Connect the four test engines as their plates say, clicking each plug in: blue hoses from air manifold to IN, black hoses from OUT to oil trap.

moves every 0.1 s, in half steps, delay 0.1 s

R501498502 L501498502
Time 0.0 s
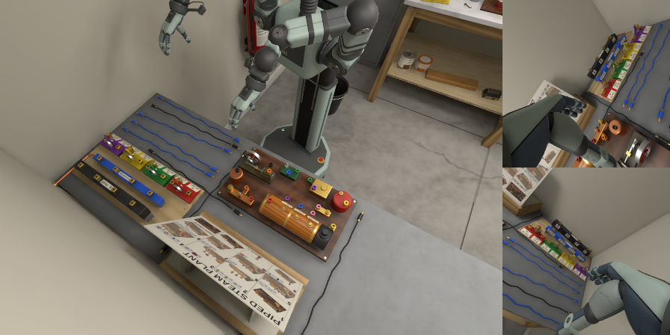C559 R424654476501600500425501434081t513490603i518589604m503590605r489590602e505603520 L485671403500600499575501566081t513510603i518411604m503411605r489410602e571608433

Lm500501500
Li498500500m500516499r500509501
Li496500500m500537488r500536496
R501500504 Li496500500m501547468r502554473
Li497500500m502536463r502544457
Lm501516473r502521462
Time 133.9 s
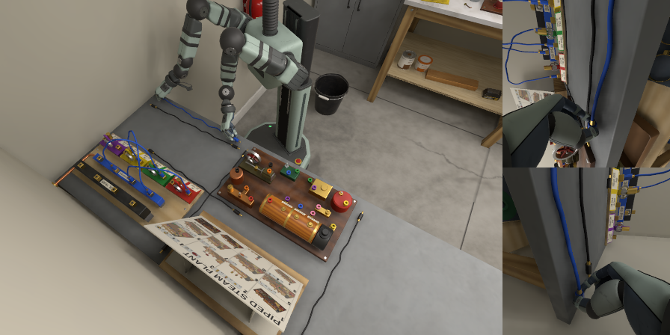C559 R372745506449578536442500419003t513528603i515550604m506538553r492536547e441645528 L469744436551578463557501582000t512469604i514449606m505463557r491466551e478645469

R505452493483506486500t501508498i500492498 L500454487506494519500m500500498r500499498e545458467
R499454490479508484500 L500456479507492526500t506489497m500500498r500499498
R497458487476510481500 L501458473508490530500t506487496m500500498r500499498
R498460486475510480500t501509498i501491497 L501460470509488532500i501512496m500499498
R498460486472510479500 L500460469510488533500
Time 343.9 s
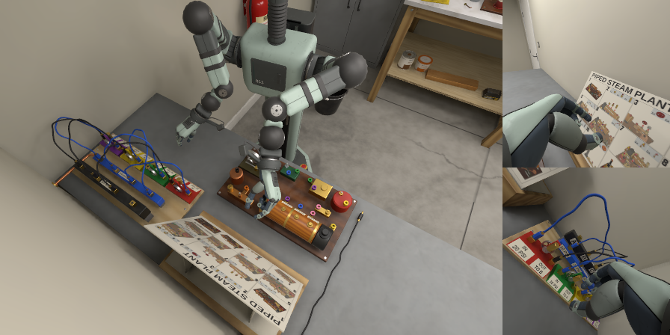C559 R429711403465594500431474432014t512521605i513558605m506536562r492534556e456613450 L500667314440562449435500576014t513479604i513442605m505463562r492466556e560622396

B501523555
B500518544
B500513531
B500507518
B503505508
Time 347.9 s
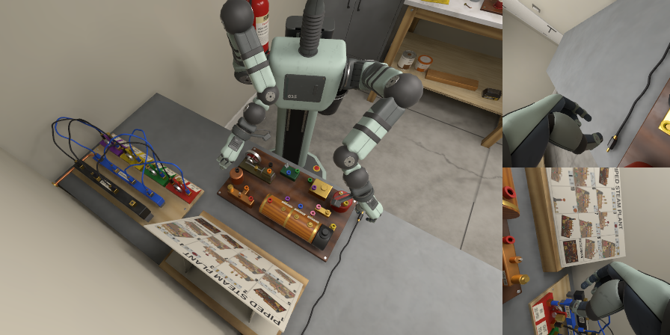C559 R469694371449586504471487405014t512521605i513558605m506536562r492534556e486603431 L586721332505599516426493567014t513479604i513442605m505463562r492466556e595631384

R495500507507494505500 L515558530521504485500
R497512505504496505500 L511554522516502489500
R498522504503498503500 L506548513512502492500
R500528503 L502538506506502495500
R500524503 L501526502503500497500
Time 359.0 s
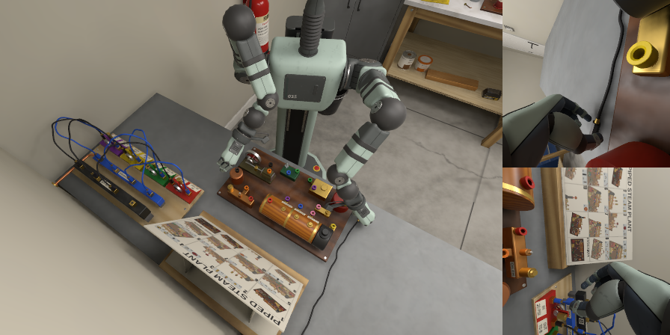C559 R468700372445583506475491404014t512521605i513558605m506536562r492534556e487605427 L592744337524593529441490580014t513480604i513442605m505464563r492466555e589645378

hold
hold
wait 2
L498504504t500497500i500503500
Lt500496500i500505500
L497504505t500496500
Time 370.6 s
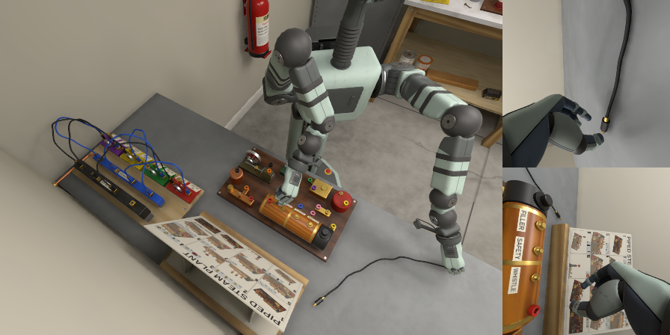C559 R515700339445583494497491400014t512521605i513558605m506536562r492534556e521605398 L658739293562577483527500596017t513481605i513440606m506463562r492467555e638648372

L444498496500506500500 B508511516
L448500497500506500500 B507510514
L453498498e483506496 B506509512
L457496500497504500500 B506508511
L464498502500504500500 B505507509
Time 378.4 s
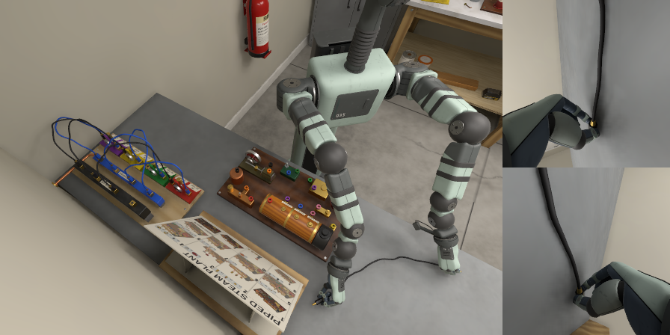C559 R548747270440576475538500408001t513530604i513550606m506537556r492534550e549662354 L659745292561576478533501594002t513471604i513451606m506463557r492466550e645653370

hold
hold
R498494504502500499500m500501498r500501498 L501500504m500500498r500499499
R500486506500500497500 L500496506501498502500
R500472503t502519492i504477489 L498490504500498503500
R501458502499502496500t501512496i502484494r500501499 L497482503498498504500t503479491i504523489m500499498r500499499
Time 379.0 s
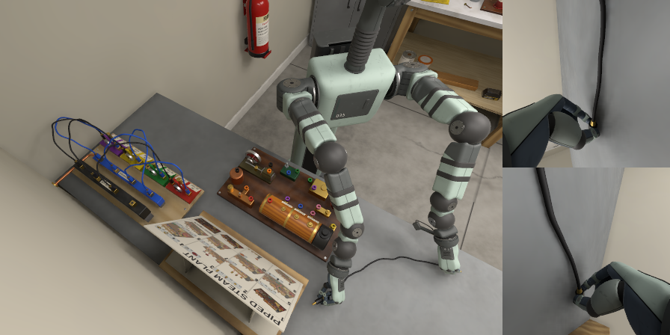C559 R548746270441577475539500408001t513530604i513550606m506538553r492535548e549661354 L659745292561577479533500594002t513471604i513451606m506463554r492465548e645652370

R503446503499504496500t501509497i502487495e490468503 L498474501497496505500t502486496i503516494
R501444504499504496500t501510497r500501499 L497472503497496505500t502489496i502513495
R500442506499504493500i502488496 L497470503497494505500
R500444506499506490500 L498468504497492508500
R497448505498510486500 L501462510495490512500
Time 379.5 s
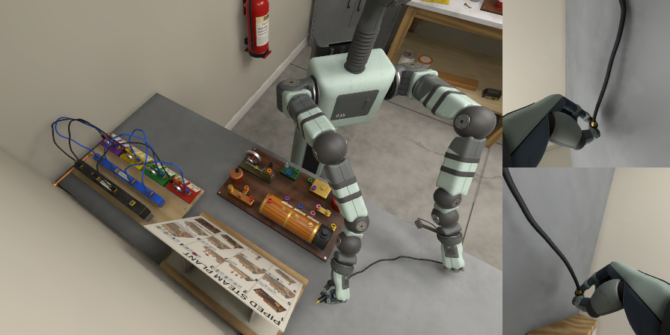C559 R548733270444579476536498407003t513528604i514550606m506538553r492536547e546650355 L658740292558579479529504596003t513472604i515451606m506462552r492464547e646648371

R495454510497512481500 L503456516490486516500
R492458512496514477500 L507450520489482520500
R489462515493516474500 L508446525487480525500
R487464516495518473500 L509444526487480527500
R487466516497518471500 L509444526487480527500
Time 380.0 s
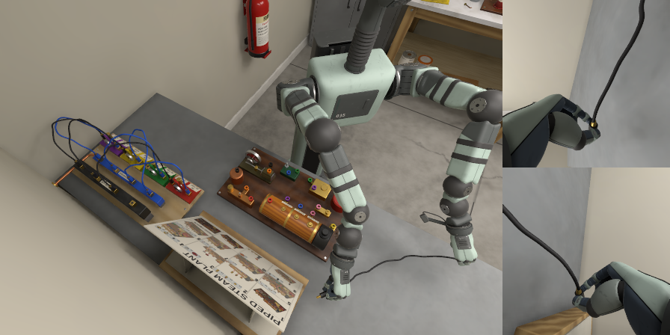C559 R547722272456587479524489404003t513528604i513550606m506538552r492536546e539639358 L659728296546586479514516598003t513472604i514451606m506462552r492464547e652638377

R489466515495518470500 L509444526488478526500
R490468516494518471500 L507448526488478526500
R494472518495518473500 L502452527485478526500e536480533
R500478521497518471500 L499460527485478526500
R504484523495518473500 L497470527487478527500
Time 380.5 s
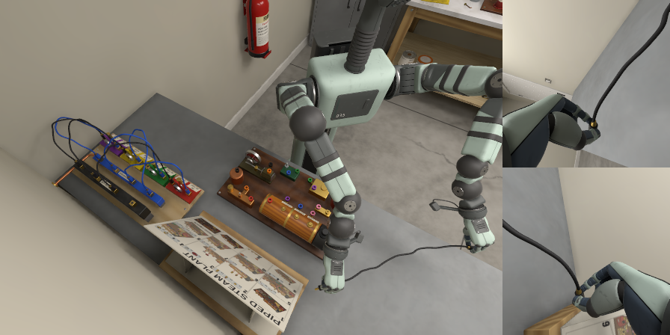C559 R546714276478595480503480402003t513528604i513550606m506538552r492536546e529632361 L661714303528593475489528595003t513472604i514451606m506462552r492464547e662629387

R508490522494518471500 L491476526487478527500
R511494522495518470500 L487478525487480525500
R511494525497518471500 L487480525487478525500
R512494526495518473500 L484480524487478527500
R512492526494518471500 L484480527487478527500
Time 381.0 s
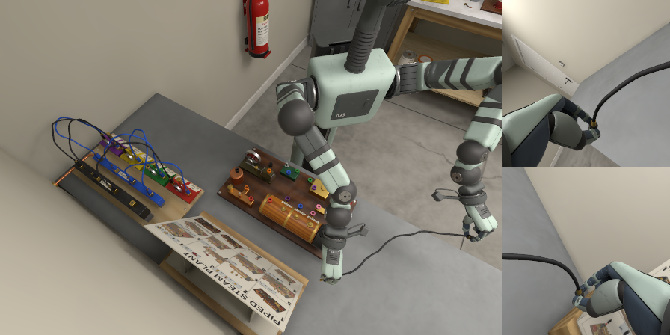C559 R549711282500597478480478404003t513528604i513550606m506538552r492536546e522629363 L658708309510594468463534587003t513472604i514451606m506462552r492464547e668626393

R513480528494518471500 L484476530487478527500t503487496i501512496
R513468534495518473500e475490511 L482470531488478526500
R514452538497518471500 L480464535487480525500
R515438542495518470500 L477458538485478526500
R516428547495518473500 L476454539487478527500
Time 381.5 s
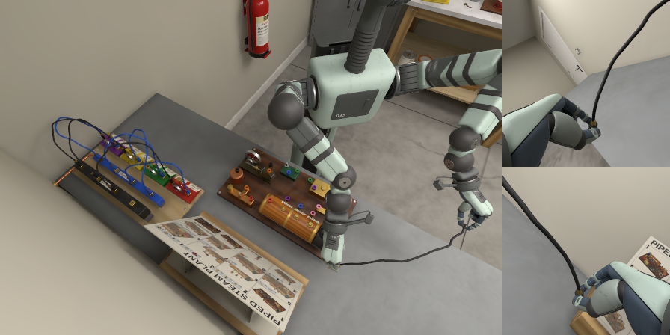C559 R554704289521593471459481411003t513528604i513550606m506538552r492536546e515625367 L653701316494590457439531573003t514472604i513450606m506462552r492464547e669622398

R518422548495518473500 L474452541487478527500
R518422548495518473500 L475452542487478527500
R516422547495518473500 L475452542487478527500t500489496i502514495
R514432541496516474500 L477456535488480523500
R513442536496514477500 L481464530490484519500
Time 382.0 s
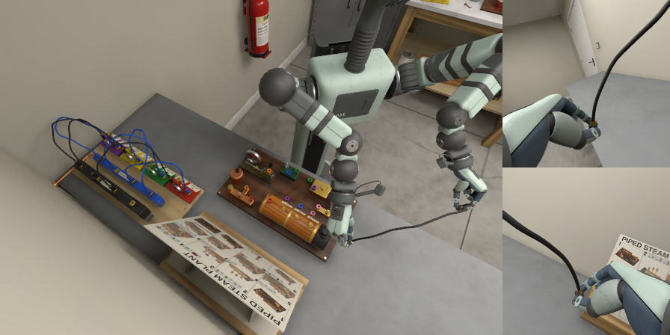C559 R559684301539584461441490420003t513528604i513550606m506538552r492536546e510615378 L646688327482580444419520555003t514472604i513450606m506462552r492464547e666614406

R509458526497510484500 L484474521492488515500
R506472516499506490500 L492482515495492510500
R504486507
hold
L498500501
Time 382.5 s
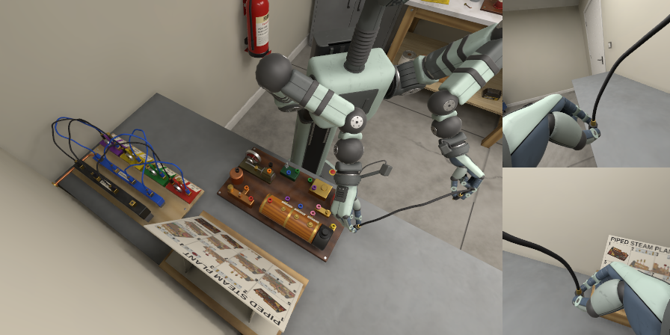C559 R562673307546577456433497425003t513528604i513550606m506538552r492536546e509611383 L643682332478575437412513546003t513472604i513451606m506462552r492464547e662610410

hold
hold
hold
hold
L498498504
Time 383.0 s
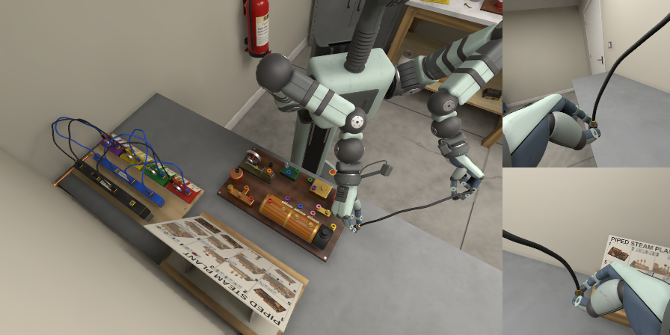C559 R562673306546577456434497425003t513528604i513550606m506538552r492536546e509611383 L643682332478575437412513546003t513472604i513451606m506462552r492464547e662610410

hold
hold
hold
Rt502512496 B496497497
B486490487
B474481476
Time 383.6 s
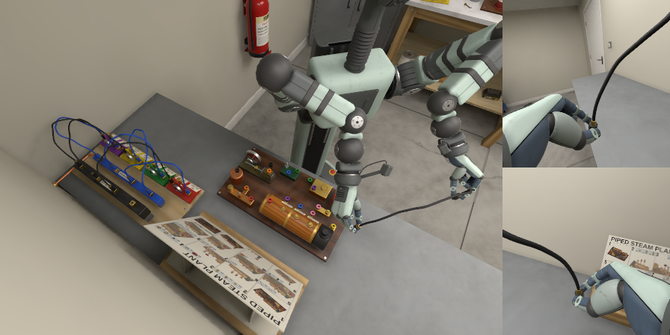C559 R561674307546577456433497425003t513528604i513550606m506538552r492536546e509611384 L642682332478575437412513546003t513472604i513451606m506462552r492464547e661610410

B466475468
B465475468
B473481475
B487490488
B498497493
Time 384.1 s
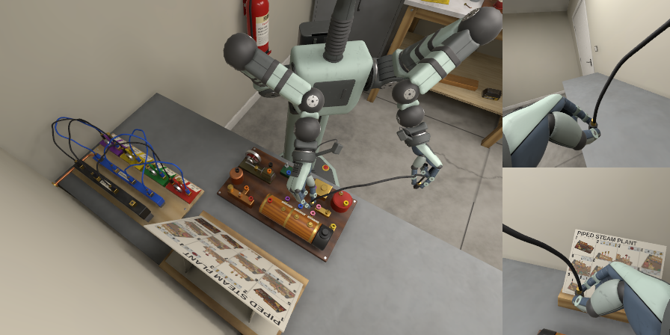C559 R531673325542576451426497433003t513528604i513550606m506538552r492536546e489611405 L614681342473575439417514555003t513472604i513451606m506462552r492464547e644609416

B501497488
L506504492 B500493476
B497488464
B495484453
B494481445
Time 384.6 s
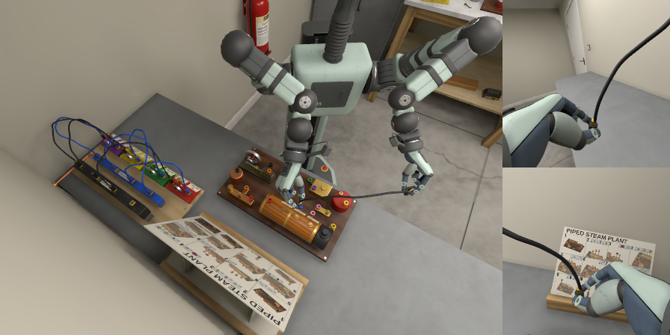C559 R522674325537578449422497438003t513528604i513550606m506538552r492536546e482611412 L606683336467575442421512560003t513472604i513451606m506462552r492464547e637610411

B494479437
B493477432
B493476427
B492475424
B492474421
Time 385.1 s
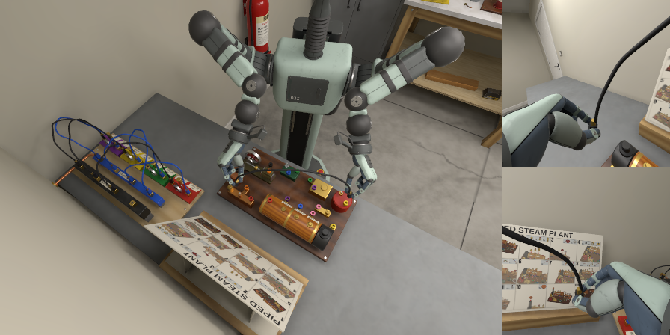C559 R477674344524577442409497458003t513528604i513550606m506538552r492536546e460611436 L561682335455575451438513577003t513472604i513451606m506462552r492464547e610610399

B492473420
B492474422
Lt500488497 B492475425
B493477430
B494479435
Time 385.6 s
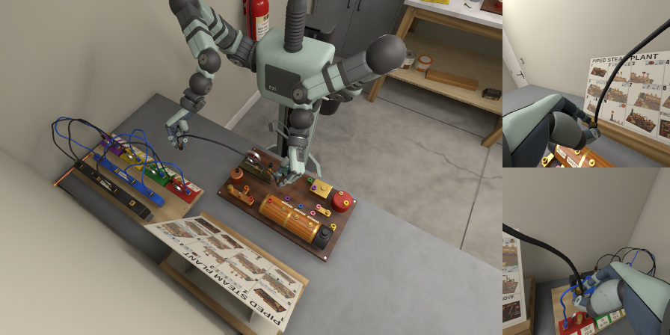C559 R431674380507577437401497487003t513528604i513550606m506538552r492536546e442611472 L509682347443575466463513592003t513472604i513451606m506462552r492464547e575609393

B495481443
B496483451
B496487461
B497490471
B498494482
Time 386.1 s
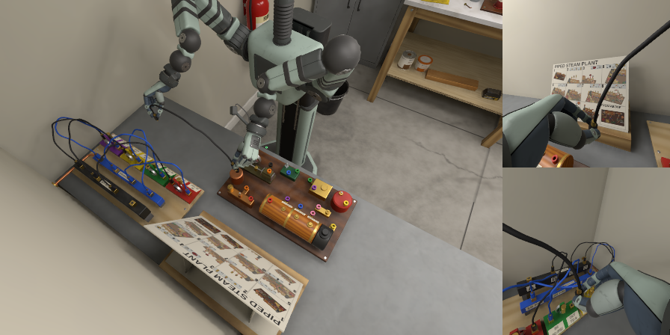C559 R407674411494577437400497507003t513528604i513550606m506538552r492536546e436611500 L476682363437575479483513598003t512472605i513451606m506462552r492464547e551609395

B500497492
B505492491
B512479482
B517466472
B519461467
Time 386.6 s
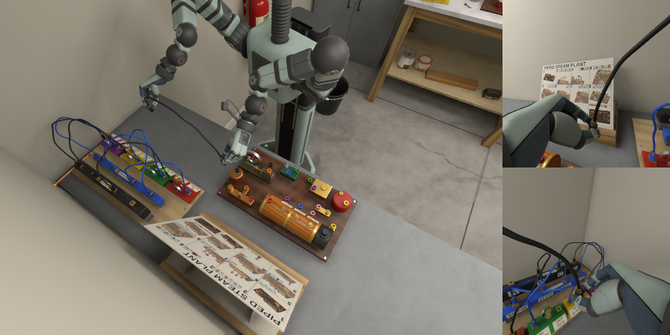C559 R401673420489577438401496513003t513528604i513550606m506538552r492536546e432611507 L467682367435574483488513599003t512472605i513451606m506462552r492464547e540610396

Rt501514495i502486494 B517466471
R505496506498500501500t501511496i502488496 B512478481
Rt501513496i502487496
Rt502515495i503485495
Rt501517494i503482493
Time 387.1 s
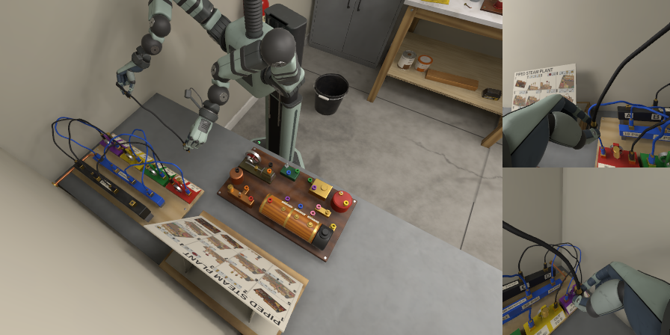C559 R376674439485577438402498521003t513529604i513550606m506538552r492536546e419611521 L437682381435575487497514599003t512472605i513451606m506462552r492464547e518609401

Rt501511497i502487496
Rt501512496i502486495
Rt501511497i502488496
Rt501511496
hold
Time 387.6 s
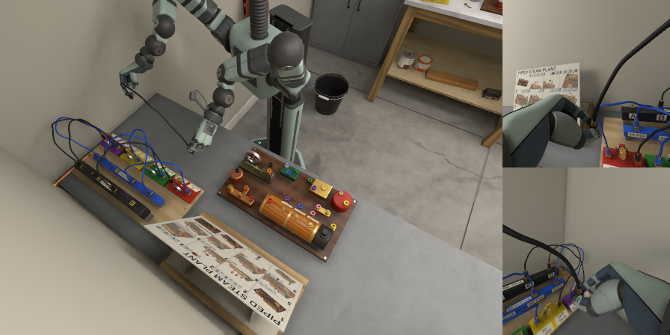C559 R378674437484577438402497521003t513529604i513550606m506538552r492536546e420611521 L440682379435575488496513599003t512472605i513451606m506462552r492464547e518610401

hold
hold
hold
hold
hold
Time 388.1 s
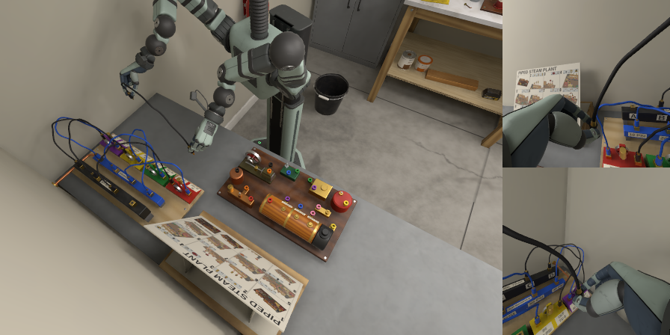C559 R379673437484577438402497521003t513529604i513550606m506538552r492536546e420611521 L441682379435575488496513599003t512472605i513451606m506462552r492464547e518610401

hold
hold
hold
hold
hold
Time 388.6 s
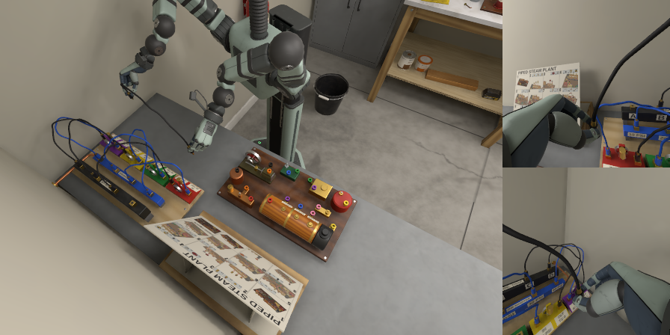C559 R379673437484577438402497521003t513529604i513550606m506538552r492536546e420611521 L441682379435575488496513599003t512472605i513451606m506462552r492464547e518610401

hold
R507508496 L496490498
R515518487497502500500 L489480493501498502500
R528534474492504499500 L478466487504496505500
R537548463489504499500 L469452479505496506500
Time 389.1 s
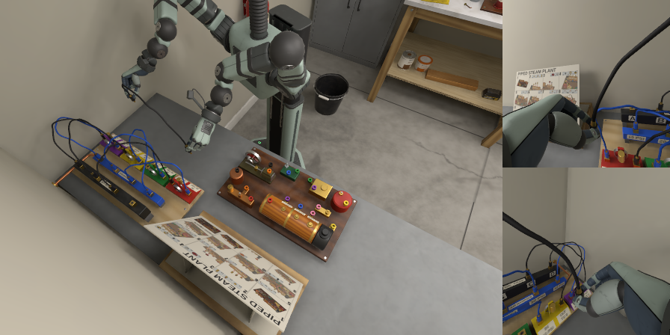C559 R381676435484576437402497522003t513529604i513550606m506538552r492536546e420611518 L439679378434574488495512599003t512472605i513451606m506462552r492464547e519609401

R542558456490506498500 L458444473505494506500
R542562454489506499500 L446444467505494509500
R534558460489506499500 L435456461505494509500
R526550469490504498500 L425470456507494508500t502485494i503515494
R517542477493504498500 L416484451505494506500t502482493i503518493
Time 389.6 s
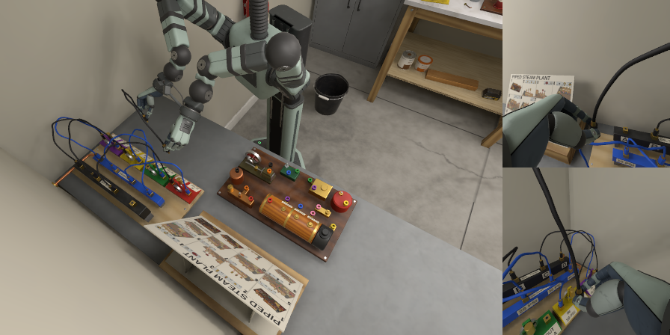C559 R390692423481570431404501527003t513529604i513550606m506538552r492536546e421616499 L424666369430570488489506599003t512472605i513451606m506462552r492464547e516610401

R508534482494504500500 L412496449504494507500t503480492i504520491
R505532485494502500500 L410500448504494507500t503478491i504522490
R505532485494502500500 L412500446504494507500t503476490i505525488
R505532485494502500500 L413502448505494509500t504475489
R504532483494502500500 L417508450505496509500
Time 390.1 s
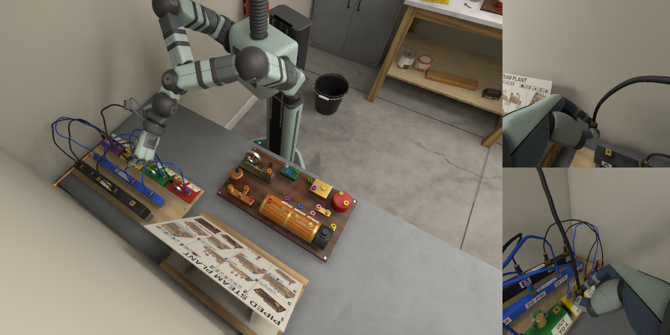C559 R392702417480566428405504530003t513529604i513550606m506538552r492536546e422622488 L399665355427567487484501599002t512471604i514451606m506462552r492464547e496618401

R499530480494502500500 L432522458504496507500
R492528475496502498500 L451540468502496506500
R487526472497502500500 L470562481501496504500t503478491i504523490
R481526469497502500500 L487578490t502486495i502515494
R480526467 L499584496500498503500t502489496i502513495
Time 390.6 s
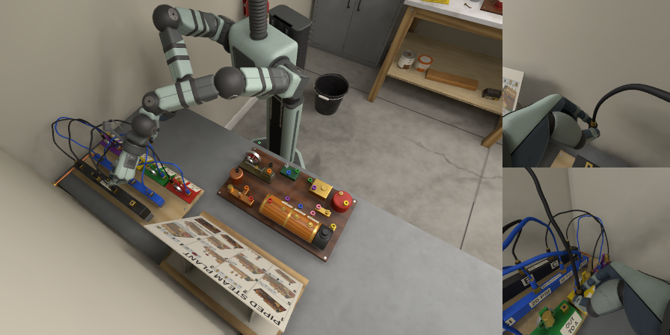C559 R390710410479564426405505531003t513529604i513550606m506538552r492536546e421630480 L384676346424564487481497598002t513471604i513451606m506462552r492464547e479634402

R477526467 L502582499501498504500
R477524467498500501500 L503572500t502488496
R478522469 L501556502i502512496
R481518472 L501538502
R486514478 L503520503
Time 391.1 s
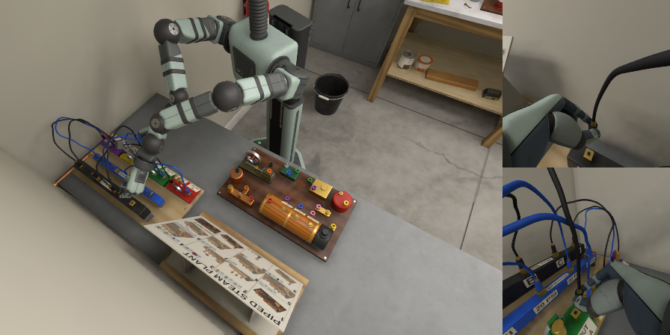C559 R383717401479563425405506532003t513529604i513550606m506538552r492536546e420639475 L384696344423563487480496598003t513472604i513451606m506462552r492464547e477643398

R490510485 L503508503
R493504492 L503502503
L503500503
hold
R501498502
hold
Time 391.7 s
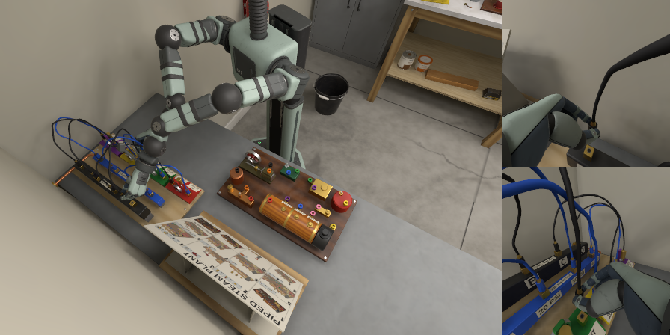C559 R381719397479563425405506532003t513529604i513550606m506538552r492536546e420643472 L384698344423563487480496598003t513472604i513451606m506462552r492464547e476645398

R501502502 L503502503
R500522500503502497500 L504522505497500497500
R500542497509502495500 L504542505495500494500
R502540499509500495500 L503540503493500495500
R501526502507500496500 L503524503
R501510504 L504510505499500498500
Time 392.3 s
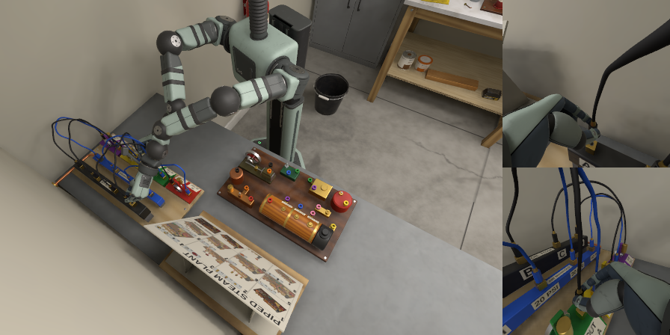C559 R381726397480567428406507533003t513529604i513550606m506538552r492536546e420647470 L384705345425565485480500598003t513472604i513451606m506462552r492464547e474649398

L504502505
hold
R501498502
hold
hold
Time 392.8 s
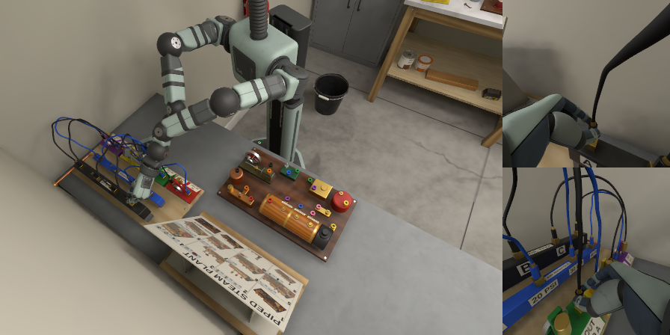C559 R381728397480568429406507533003t513529604i513550606m506538552r492536546e420648469 L384707345426565485480500598003t513472604i513451606m506462552r492464547e474649398

R500500503 L501500502
R500502503 L501502502
R500508503 L503508503
R503514503 L503514503
R503510503
